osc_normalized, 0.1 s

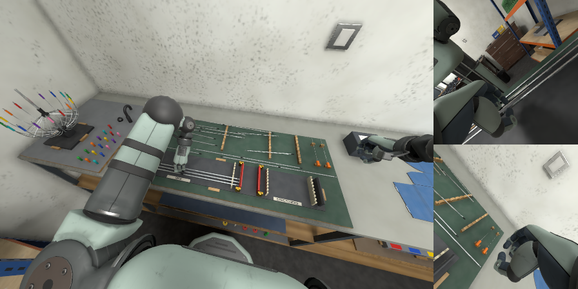R 489 -400 219, 1 1 -100, 100 0 1, 3, tips 15 28 90, 15 51 92, 5 37 62, -9 34 56. L 406 247 44, -15 11 -98, 98 12 -14, 3, tips 14 -28 91, 15 -50 92, 6 -36 62, -8 -34 55. Base. Head 12 52. Camera 128 14 627, 60 13 -79, 21 -98 0

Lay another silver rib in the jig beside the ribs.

[0.000, 0.000, 0.000, 0.000, 0.000, 0.000, 0.93, 0.000, 0.000, 0.000, 0.000, 0.000, 0.000, 0.000, 0.000, 0.000, 0.000, 0.000, 0.000, 0.000, 0.000, 0.044, 0.000, 0.000, 0.000, 0.93, 0.000, 0.000, 0.000, 0.000, 0.000, 0.000, 0.000, 0.000, 0.000, 0.000, 0.000, 0.000, 0.000, 0.000, 0.000, 0.000, 0.000]
